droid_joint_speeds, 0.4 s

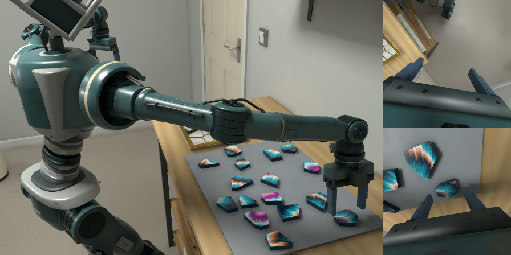R joints 78 81 -92 45 -94 79 -89, 317 -760 50, -12 -16 -98, 81 -59 0, 74. L joints 112 63 -86 121 -69 105 -106, 354 254 258, 0 0 -100, -23 97 0, 110. Torso joints 406. Base. Camera -420 -891 619, 67 59 -45, 65 -76 -4

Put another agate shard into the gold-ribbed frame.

[-0.01, -0.04, 0.00, -0.10, 0.02, 0.00, -0.10, 0.33, 0.00, 0.00, 0.00, 0.00, 0.00, 0.00, 0.00, 0.00, 0.000, 0.000, 0.000, 0.000]
